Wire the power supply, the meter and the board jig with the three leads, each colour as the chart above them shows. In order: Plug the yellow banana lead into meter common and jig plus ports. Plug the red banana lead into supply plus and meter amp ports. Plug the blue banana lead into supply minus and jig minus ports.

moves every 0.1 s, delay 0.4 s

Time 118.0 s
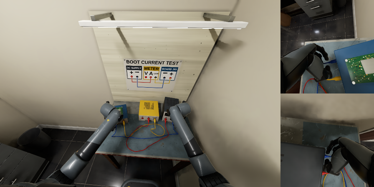C543 R564669342460583540565556448007t517530608i525564609m506544575r487540566e568623245 L451664335544585528577448537008t517471608i525437609m506456575r487460566e417620247

R494490480507500499500e502501471 L507485470505521505500
R495494481505500499500 L507488472504516504500
R496497485504500499500 L505492477503511503500
R498499492 L503497487
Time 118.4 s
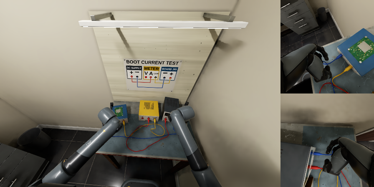C543 R562659334463578551567561456007t517530608i525564609m506544575r487540566e569625232 L453655325544588520590456498008t517471608i525437609m506456575r487460566e406616239

L501499497
hold
R500501501
hold
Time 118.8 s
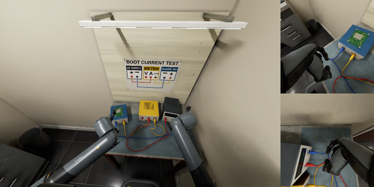C543 R561657328464574557568562461007t517530608i525564609m506544575r487540566e568625224 L456651314542589516589462477008t517471608i525437609m506456575r487460566e400612233

hold
R500500499
hold
R500500500
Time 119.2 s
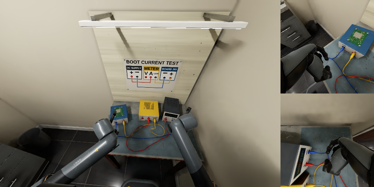C543 R560657327464574557568562461007t517530608i525564609m506544575r487540566e568625223 L456651314543589516589461477008t517471608i525437609m506456575r487460566e400612232

hold
hold
hold
hold
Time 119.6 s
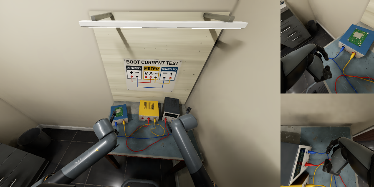C543 R561657327464574557568563461007t517530608i525564609m506544575r487540566e568625223 L456651314543589516589461477008t517471608i525437609m506456575r487460566e400612233

hold
hold
hold
hold
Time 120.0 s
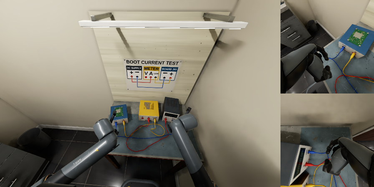C543 R560657327464574557568562461007t517530608i525564609m506544575r487540566e568625223 L456651314543589516589461477008t517471608i525437609m506456575r487460566e400612233

hold
hold
hold
hold
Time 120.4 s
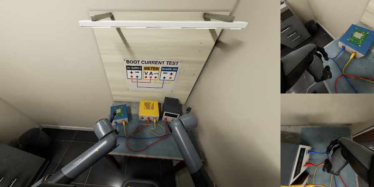C543 R560657327464574557568562461007t517530608i525564609m506544575r487540566e568625223 L456651314543589516589461477008t517471608i525437609m506456575r487460566e400612233

done
